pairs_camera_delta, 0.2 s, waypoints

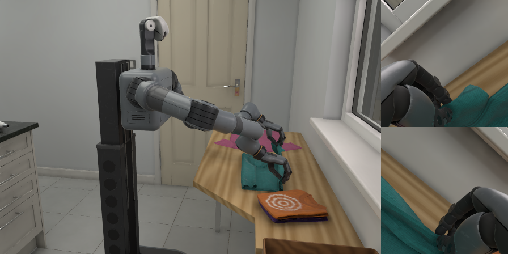R 383 216 1371, 27 94 21, 95 -22 -22, 0, tips 18 46 119, 25 60 124, 6 58 124, -13 54 121. L 435 88 1633, 23 95 22, -96 19 19, 0, tips 18 -47 120, 25 -61 125, 6 -58 124, -13 -54 121. Base. Camera 614, 0 -97 -26

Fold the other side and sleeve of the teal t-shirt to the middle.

R: position x=-6 y=+1 z=+2 rotation rx=-0.6 ry=+0.9 rz=-3.3 thumb thumb_x=+4 thumb_y=+25 thumb_z=-15 index index_x=-2 index_y=-22 index_z=-10 middle middle_x=+0 middle_y=-10 middle_z=-5 ring ring_x=+0 ring_y=+0 ring_z=+0 | L: position x=-19 y=+7 z=+5 rotation rx=-0.3 ry=-4.7 rz=-4.6 thumb thumb_x=+4 thumb_y=-26 thumb_z=-15 index index_x=-2 index_y=+24 index_z=-10 middle middle_x=+0 middle_y=+11 middle_z=-5 ring ring_x=+0 ring_y=+0 ring_z=+0
